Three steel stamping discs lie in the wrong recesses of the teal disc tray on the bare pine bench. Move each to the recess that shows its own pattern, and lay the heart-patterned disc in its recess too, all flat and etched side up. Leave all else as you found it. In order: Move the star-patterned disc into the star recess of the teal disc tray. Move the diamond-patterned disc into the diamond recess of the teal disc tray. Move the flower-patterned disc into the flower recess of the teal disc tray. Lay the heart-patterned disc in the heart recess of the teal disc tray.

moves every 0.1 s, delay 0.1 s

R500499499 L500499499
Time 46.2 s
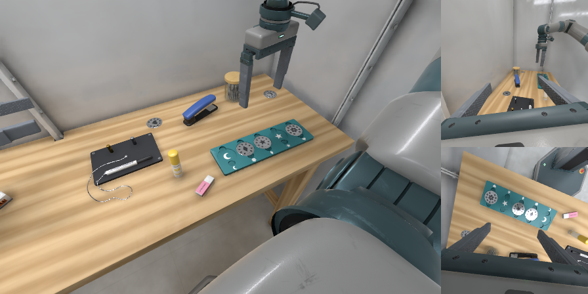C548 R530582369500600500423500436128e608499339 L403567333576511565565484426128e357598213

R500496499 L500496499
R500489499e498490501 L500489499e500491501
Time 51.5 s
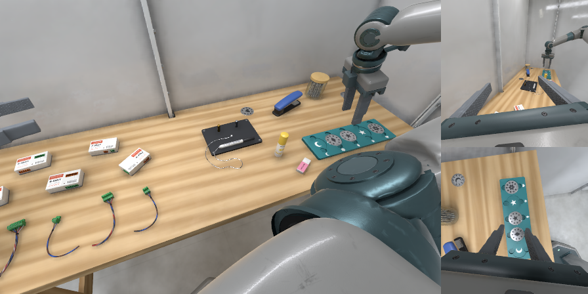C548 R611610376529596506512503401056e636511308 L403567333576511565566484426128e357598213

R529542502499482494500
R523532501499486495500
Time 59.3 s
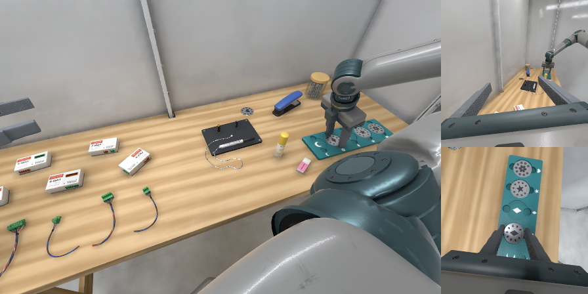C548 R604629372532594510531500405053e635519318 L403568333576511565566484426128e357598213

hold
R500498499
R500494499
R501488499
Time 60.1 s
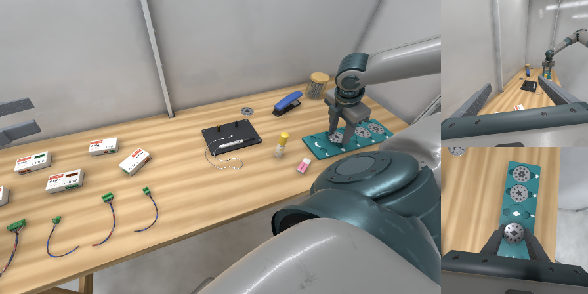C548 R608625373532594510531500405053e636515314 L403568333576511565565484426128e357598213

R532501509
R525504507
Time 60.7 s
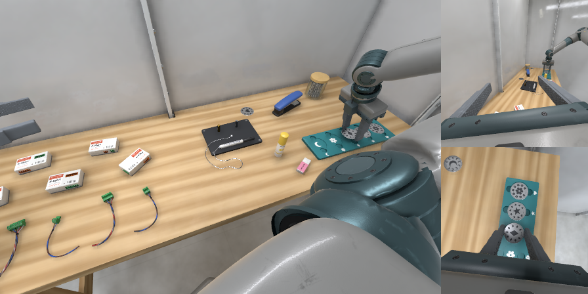C548 R619626377532594510531500405053e636514312 L403568333576511565566484426128e357598213

hold
R500502499
R499505499e502506502
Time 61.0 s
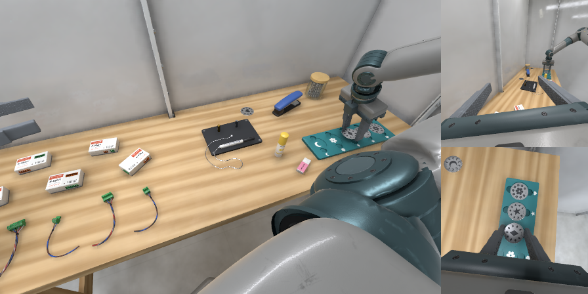C548 R619627377532594510531500405053e636514312 L403568333576511565566484426128e357598213

R499507499
R500507499
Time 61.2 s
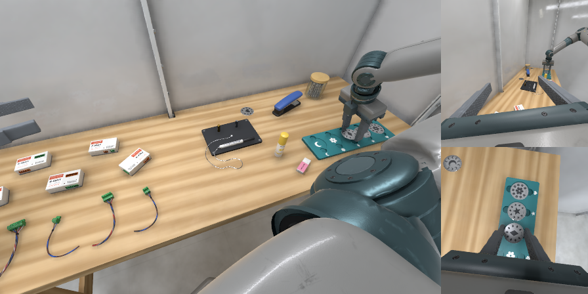C548 R619628377532594510531500405053e636516312 L403568333576511565566484426128e357598213

hold
R500501499
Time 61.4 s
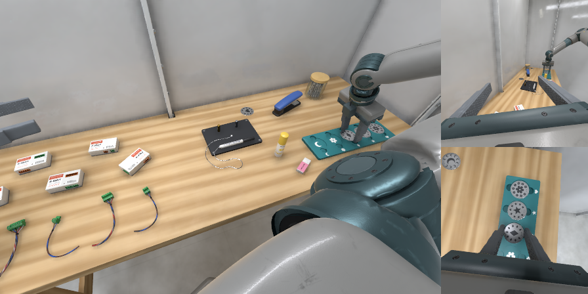C548 R619629377532594510531500405053e636516313 L403568333576511565566484426128e357598213

hold
hold
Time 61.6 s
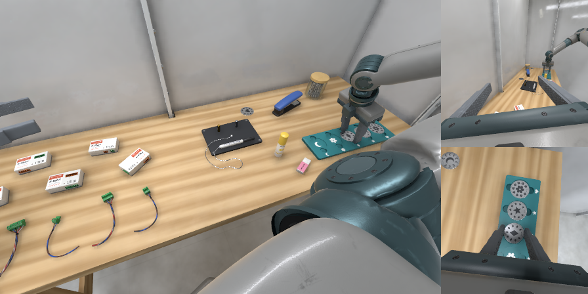C548 R619629377532594510531500405053e636516313 L403568333576511565566484426128e357598213

R500499498500500500510
R500499498500500500503
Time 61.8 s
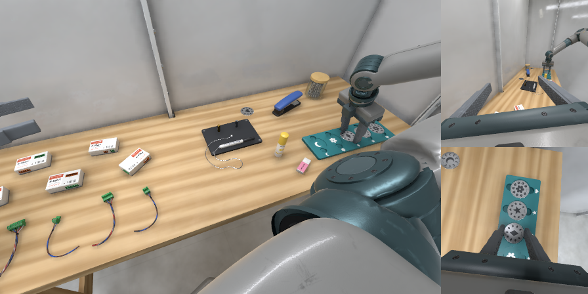C548 R619629377532594510531500405059e636516313 L403568333576511565566484426128e357598213

R500496499
R500491499
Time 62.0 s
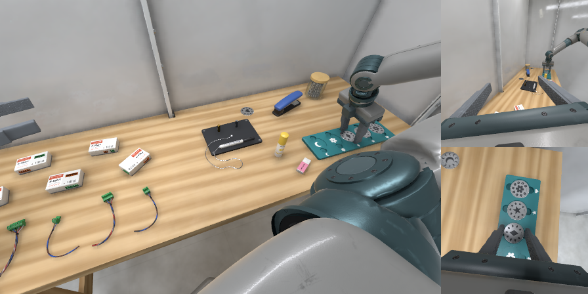C548 R619629377532594510531500405056e636516313 L403568333576511565566484426128e357598213

R506486501
R518484504
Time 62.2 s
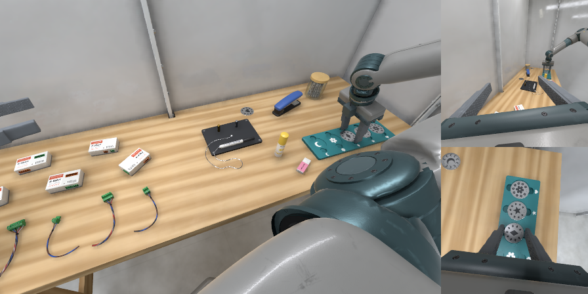C548 R619627377532594510531500405056e636515312 L403568333576511565566484426128e357598213

R533487509
R545491513
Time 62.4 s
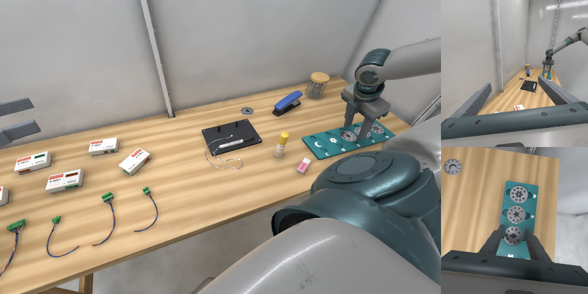C548 R624625379532594510531500405056e636514310 L403568333576511565566484426128e357598213

R552495516501500499500e503502494
R554498517
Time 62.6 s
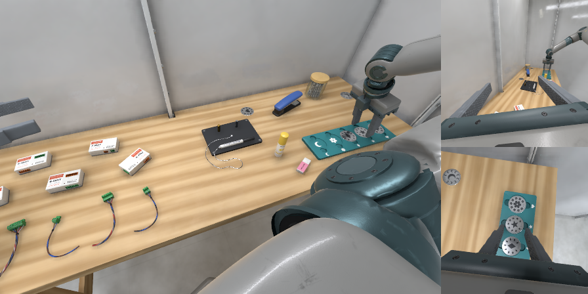C548 R633624382532594510531500405056e637513309 L403568333576511565566484426128e357598213

R549502514
R540504511
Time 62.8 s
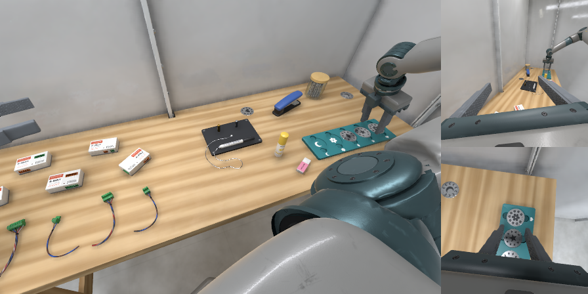C548 R644625385533594510531500405056e637514308 L403567333576511565566484426128e357598213

R527504507
R514502503
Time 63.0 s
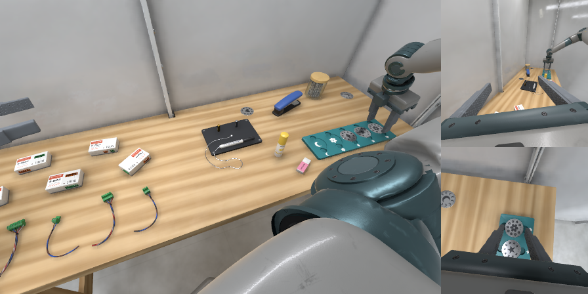C548 R648625386533594510531500405056e637515309 L403567333576511565566484426128e357598213

hold
hold
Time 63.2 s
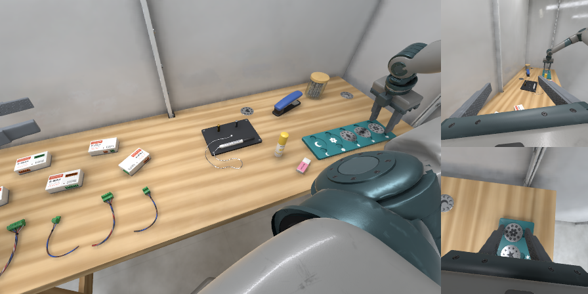C548 R649626387533594511531500405056e638516309 L403567333576511565566484426128e357598213

R500498499
hold
R500501499500500499500
R500504499
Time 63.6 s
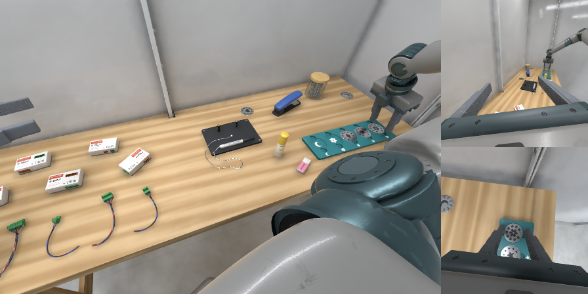C548 R649626387533594511531500405056e638516309 L403567333576511565566484426128e357598213

R500507500
R500508500
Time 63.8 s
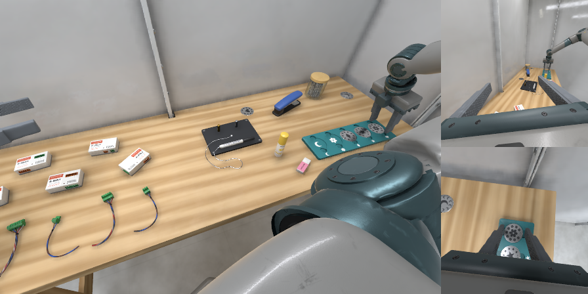C548 R649627387534594511531500405056e637516310 L403567333576511565566484426128e357598213

R500507499
hold
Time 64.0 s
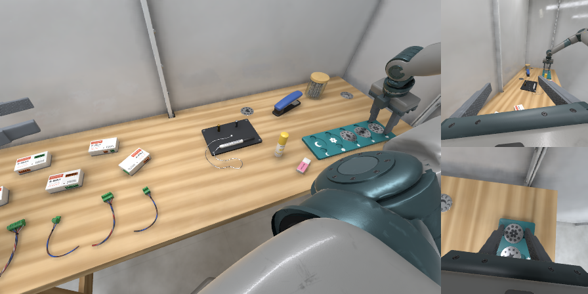C548 R649629387534594511531500405056e637517310 L403567333576511565566484426128e357598213

hold
hold
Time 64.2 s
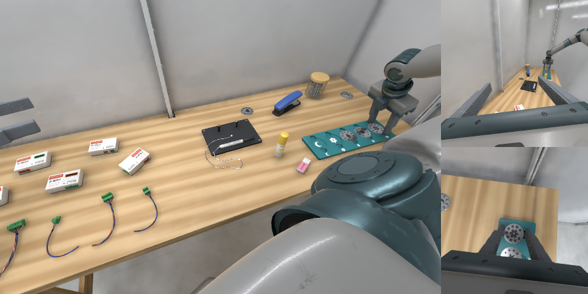C548 R649629387534594511531500405056e637517311 L403567333576511565566484426128e357598213

R500498499500500500474
hold
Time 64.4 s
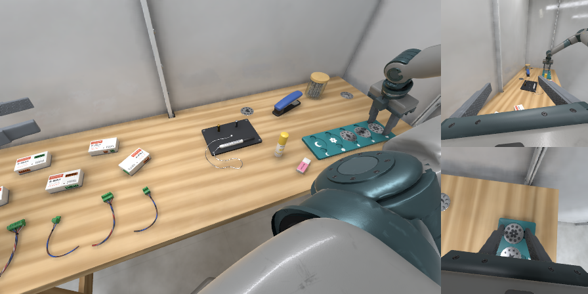C548 R649629387534594511531500405055e637517311 L403567333576511565566484426128e357598213

hold
hold
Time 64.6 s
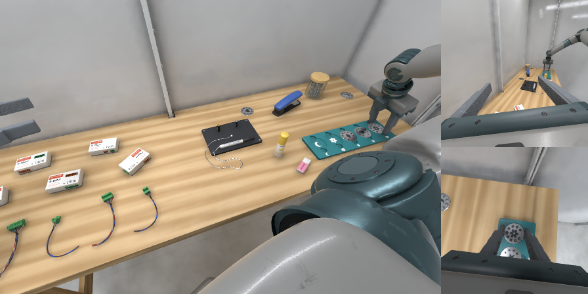C548 R649629387534594511531500405053e637517311 L403567333576511565566484426128e357598213

hold
R499493499
R497488498
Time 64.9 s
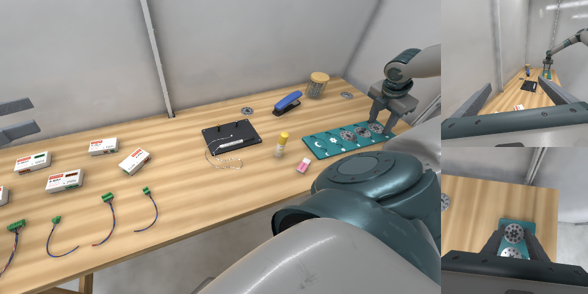C548 R649629387534594511531500405053e637517311 L403567333576511565566484426128e357598213

R486486494
R471487489
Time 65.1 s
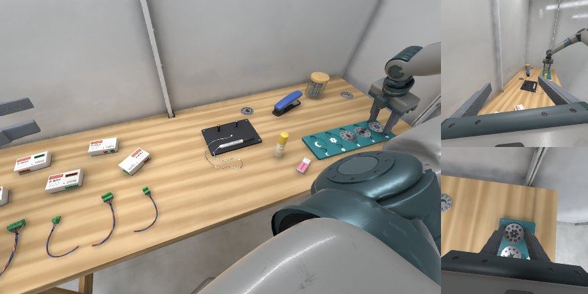C548 R648626387534593511531500405053e637516309 L403567333576511565566484426128e357598213

R455490484e499494497
R445493481
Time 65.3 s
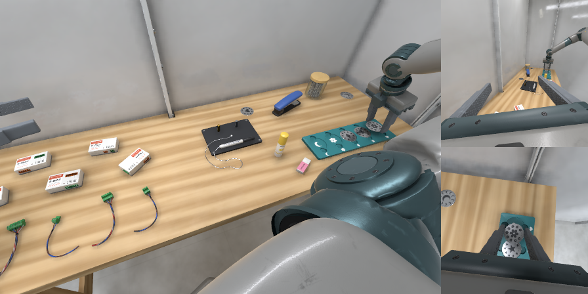C548 R638624383534593511531500405053e637514309 L403567333576511565566484426128e357598213

R440496480
R438499479
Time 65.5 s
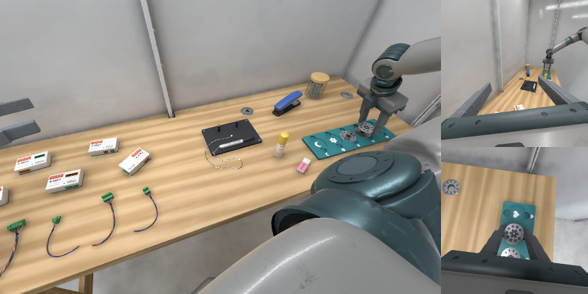C548 R630624381534593511531500405053e637513309 L403568333576511565566484426128e357598213

R439501479
R441502479e497512517
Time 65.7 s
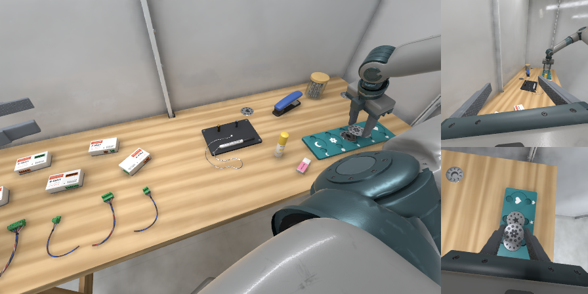C548 R617624377534593511531500405053e636514311 L403568333576511565566484426128e357598213

R450504482
R461505486500500501500
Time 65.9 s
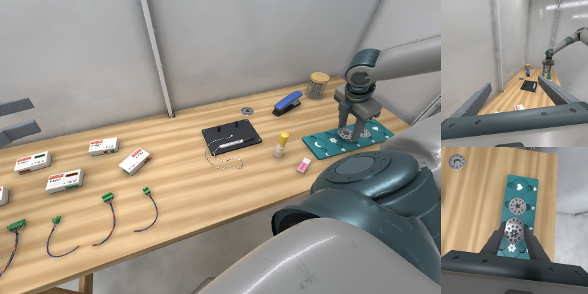C548 R610625374534593511531500405053e636516314 L403568333576511565566484426128e357598213

R477504491
hold
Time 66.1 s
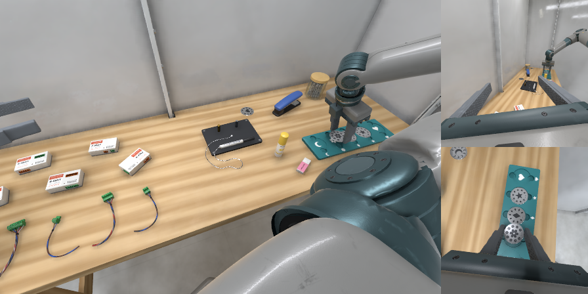C548 R604626373534593511531500405053e635518316 L403568333576511565566484426128e357598213

hold
hold
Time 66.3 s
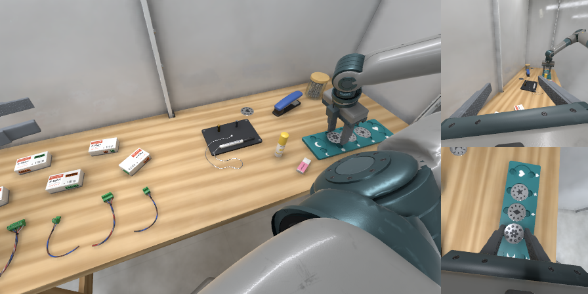C548 R604626372533594511531500405053e635518317 L403568333576511565566484426128e357598213

hold
R500503499
R500506498
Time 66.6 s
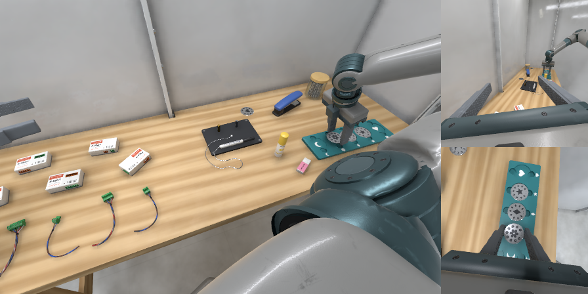C548 R604626372533594511531500405053e635518317 L403568333576511565566484426128e357598213

R500508498
R500508498
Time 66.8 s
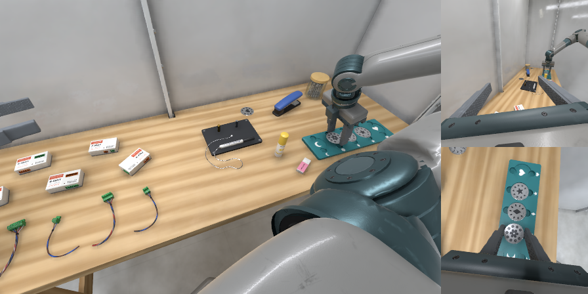C548 R604628372534594511531500405053e635519317 L403568333576511565566484426128e357598213

hold
hold
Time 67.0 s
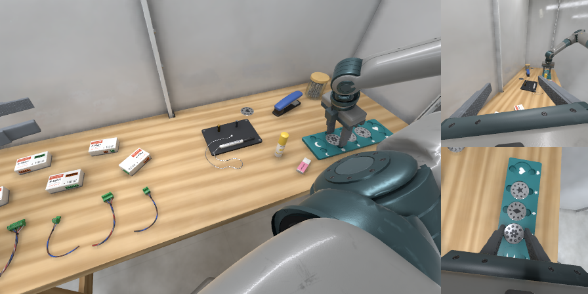C548 R604629372533594511531500405053e635519318 L403568333576511565566484426128e357598213

hold
R500499499500500500510
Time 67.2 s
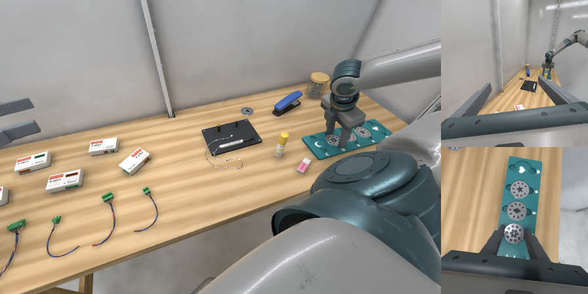C548 R604629372533594511531500405053e635519318 L403568333576511565566484426128e357598213

R500499499500500500504
hold
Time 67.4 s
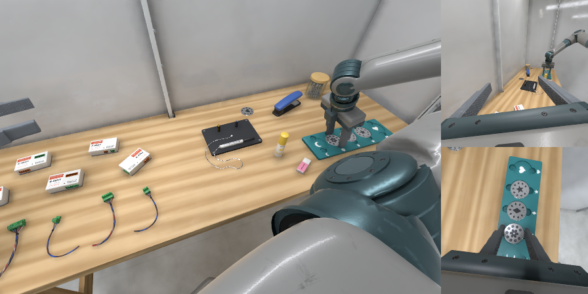C548 R604629372533594511531500405058e635519318 L403568333576511565566484426128e357598213

R500494499
R497488500
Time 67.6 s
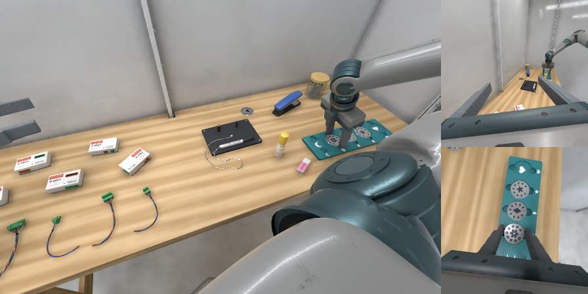C548 R604629372533594510531500405057e635519318 L403568333576511565566484426128e357598213

R484484502501496500500
R468484505501492500500
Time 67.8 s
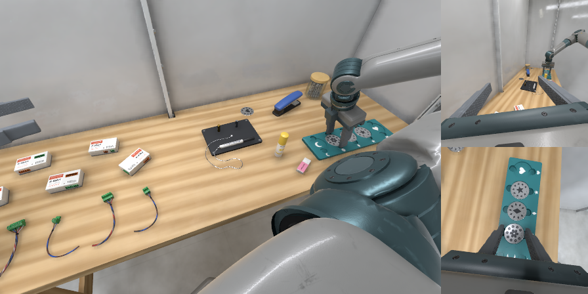C548 R602626373533594511532500405057e635518318 L403567333576511565566484426128e357598213

R451488509500488500500
R440492512500485500500
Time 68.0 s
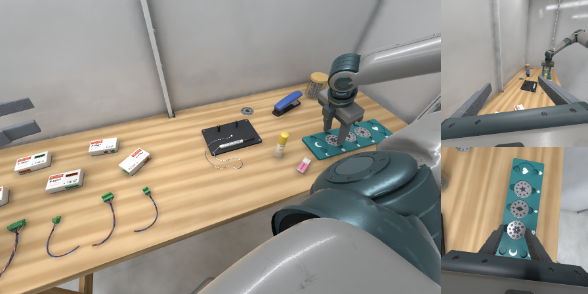C548 R597624374533594513536501407057e634521321 L403567333576511565566484426128e357598213

R434496513500483500500e486546543
R433498515500483500500e482555546
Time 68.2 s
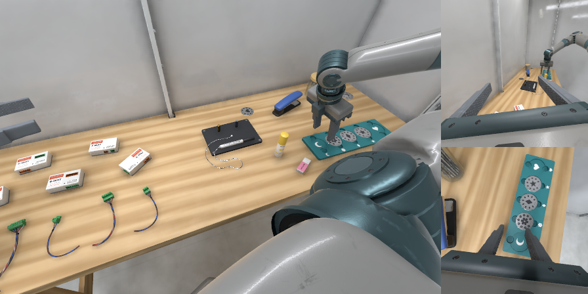C548 R586623376531594516545500411057e632528328 L403568333575511565566484426128e357598213

R433499519500482500500
R435499524500482500500
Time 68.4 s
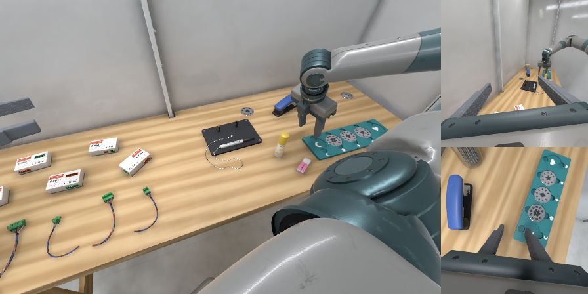C548 R574623379530594519554500416057e628538337 L403568333576511565566484426128e357598213

R439499532500482500500
R443499538501483500500
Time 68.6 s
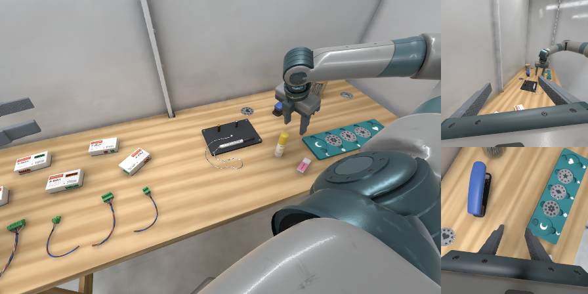C548 R560623385527594522566499424057e623549344 L403567333575511565566484426128e357598213

R447499545501483500500
R451500549501482500500
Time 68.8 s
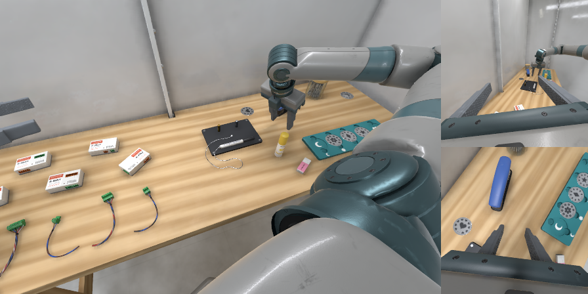C548 R553623391525594525571500430057e616560351 L403567333575511565566484426128e357598213

R453501551501482500500e458538528
R456503550501483500500
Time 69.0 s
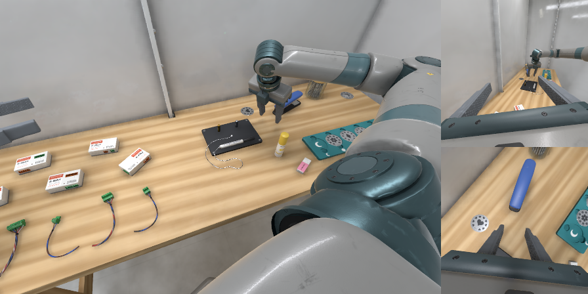C548 R544624400522594527578499438057e608567356 L403567333575511565566484426128e357598213

R463505542501485500500
R472507532501488500500
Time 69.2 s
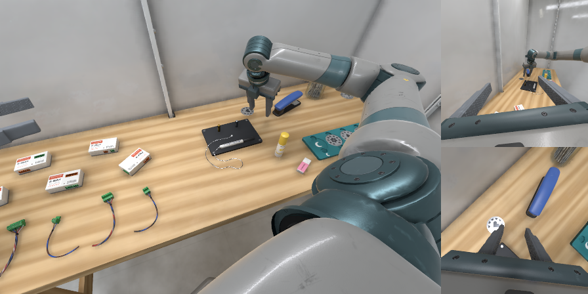C548 R536624409519594529584499446057e601572360 L403567333575511565566484426128e357598213

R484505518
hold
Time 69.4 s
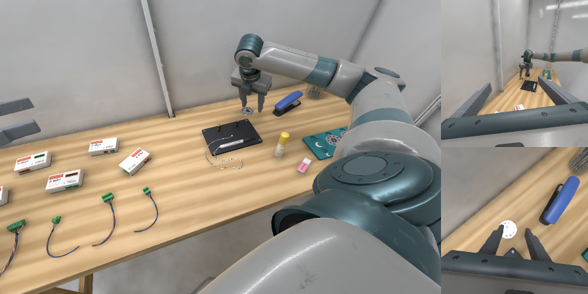C548 R532626414517594530588499452057e598574362 L403568333575511565566484426128e357598213

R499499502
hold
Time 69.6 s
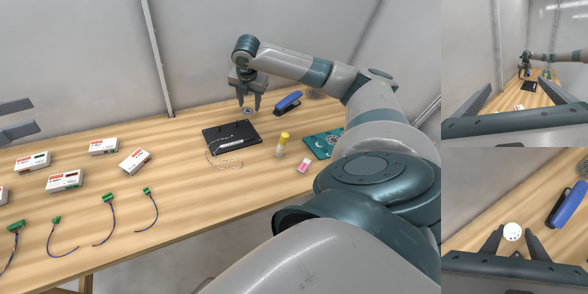C548 R531626415517594531588499453057e597574362 L403567333576511565566484426128e357598213

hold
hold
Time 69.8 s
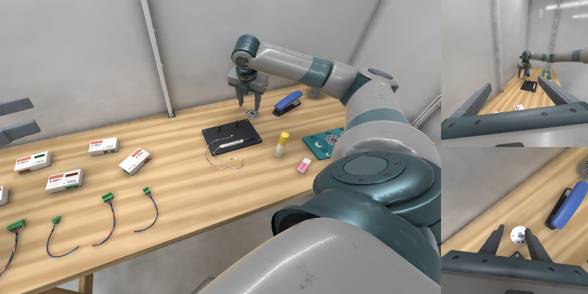C548 R531626415517594531588500453057e597574362 L403567333575511565566484426128e357598213

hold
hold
